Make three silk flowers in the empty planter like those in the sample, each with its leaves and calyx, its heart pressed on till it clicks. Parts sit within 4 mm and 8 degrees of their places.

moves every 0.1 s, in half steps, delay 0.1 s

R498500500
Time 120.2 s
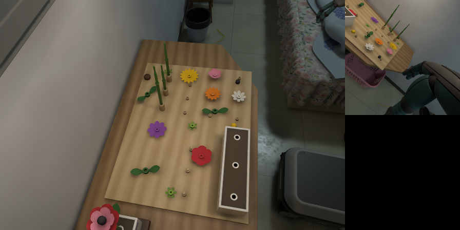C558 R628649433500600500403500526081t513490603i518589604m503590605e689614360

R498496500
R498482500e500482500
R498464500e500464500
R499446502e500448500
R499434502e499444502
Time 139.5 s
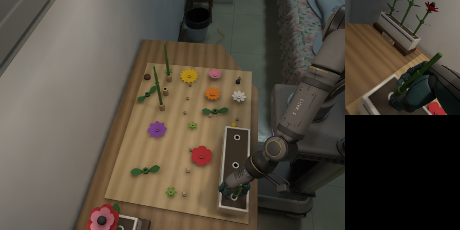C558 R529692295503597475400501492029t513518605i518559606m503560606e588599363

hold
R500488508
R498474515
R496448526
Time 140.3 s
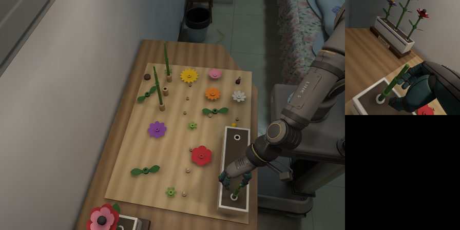C558 R529679301503597475400501492029t513518605i518559606m503560606e597595369

hold
hold
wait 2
Rt500497501i499505501m500497498
Rt500489501i498514501m501485488
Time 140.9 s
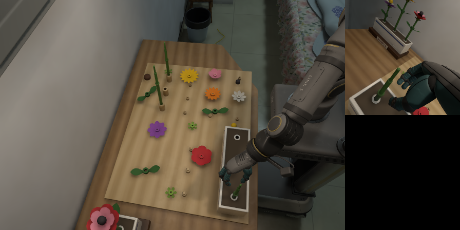C558 R529678302503597476400501492029t513518605i518559606m503560606e598595369

Rt500479501i496523500m501479474
Rt500475498i496524497m502481463
Rt500481497
hold
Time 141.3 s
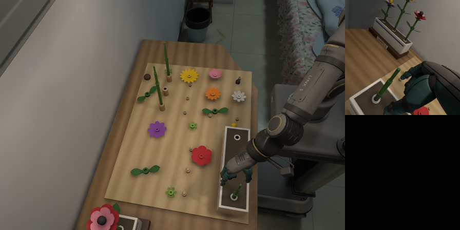C558 R529678302503597476400501492054t513494604i514585605m505536569e598595369

Rm500499495
Rm500501496
hold
hold
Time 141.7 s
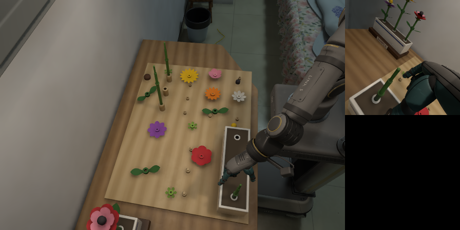C558 R529678302503597476400501492059t513490603i513585605m505537563e598595369

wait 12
R492492508498504500500t500510501i499495500
R481484515498508500500t500516501i499489500
R452484532498516500500t500516501i500489500
R427490547498524500500t500514501i500494499
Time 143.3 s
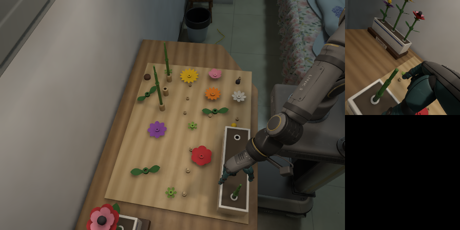C558 R526676303502597475400501496040t513503604i513575606m505537562e599595370

R401504560498534500500t500513500i500493499
R390512562496540501500t500511500i500489500
R384518558494544501500t500503500i500489500
R387522551494546501500t500502500i500495500
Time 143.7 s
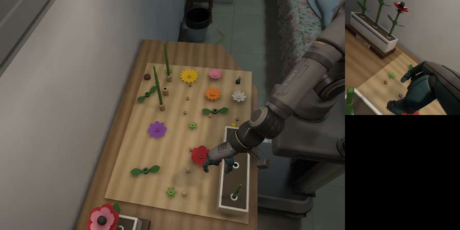C558 R511677312497596473401501514024t513515605i513566606m505537562e590597369

R389526542497548503500t500499500
R392528537497548503500t500502499i500496499m500500499
R393528533497548505500t500501500i500498500m500499500
R392530529495546505500t500502500i500497500
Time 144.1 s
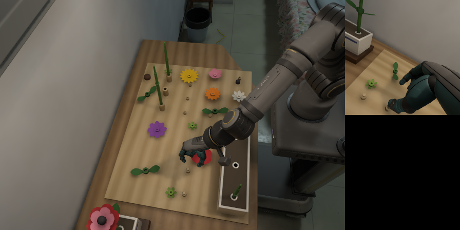C558 R493682319489596473408501540021t513516604i513561605m505537562e578603365

R388532524497548505500t500503500i500497500m500500499e418566469
R385538518497548503500t500501500i500501500m500501500
R380542513497546503500
R379548510497544505500i500502500m500500501
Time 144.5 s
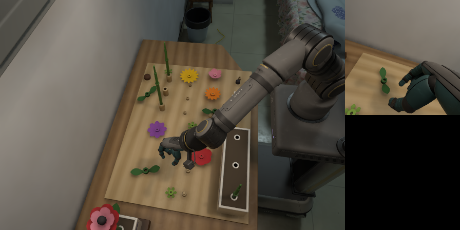C558 R474687323481595475423500563018t513518604i513560605m505537562e563615360

R394552504497536505500
R417556498497528505500
R450552498499516502500
R477542499499508502500
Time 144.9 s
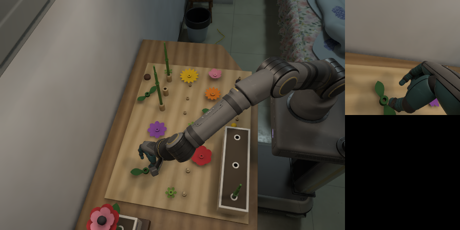C558 R456697324474594479438500578019t513517604i513561605m505537562e553635353

R494526501
R500512500
hold
hold
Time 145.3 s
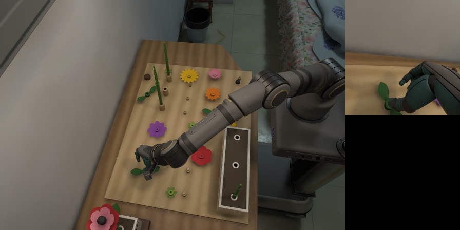C558 R455701324473594479439500579019t513517604i513561605m505537562e552638352

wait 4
R502498501
hold
hold
hold
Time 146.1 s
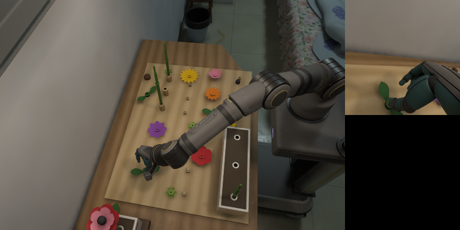C558 R455701324473594479439500579019t513517604i513561605m505537562e552638352

R500514502
R500532502
R502556501
R503568503
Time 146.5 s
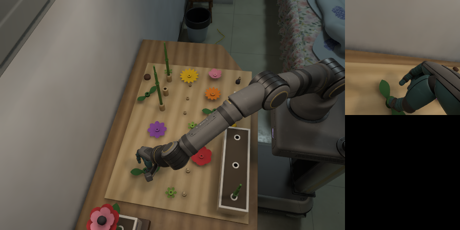C558 R455705324473594479439500579019t513517604i513561605m505537562e552640352

R503562503
R501548504500502500500
R500526502
hold
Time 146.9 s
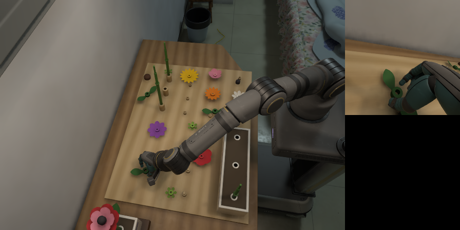C558 R455714324473594479439500579019t513517604i513561605m505537562e551644351

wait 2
Rt500503500i500498500
Rt500505500i500495500
hold
Rt500504500i500495500
